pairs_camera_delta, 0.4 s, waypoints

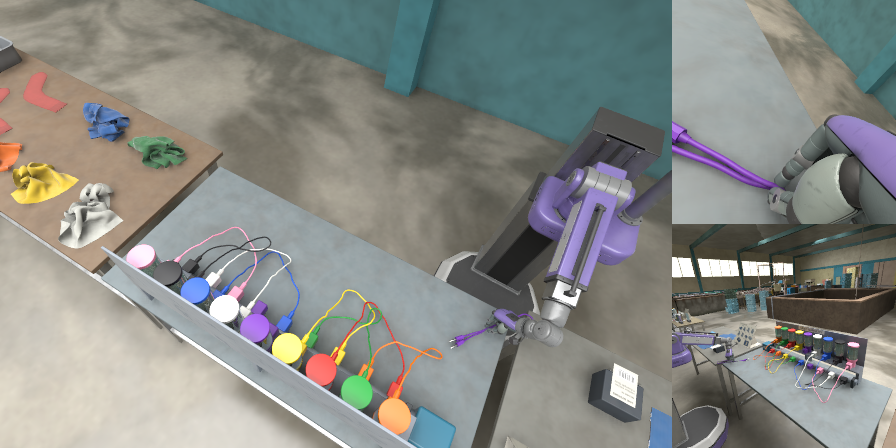R 560 381 1348, -24 63 74, -29 -77 57, 0, tips 15 44 122, 16 60 122, 7 33 71, -7 28 64, -17 31 56. Base. Camera 1309, 6 -56 -83

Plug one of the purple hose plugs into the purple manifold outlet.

position x=-10 y=-5 z=+4 rotation rx=+0.0 ry=+0.9 rz=+1.2 thumb thumb_x=+2 thumb_y=+21 thumb_z=-10 index index_x=+3 index_y=-20 index_z=-7 middle middle_x=+0 middle_y=-1 middle_z=-2 ring ring_x=+0 ring_y=+0 ring_z=+0 little little_x=+0 little_y=+0 little_z=+1 | base forward=+0 left=+0 turn_left=+0.0
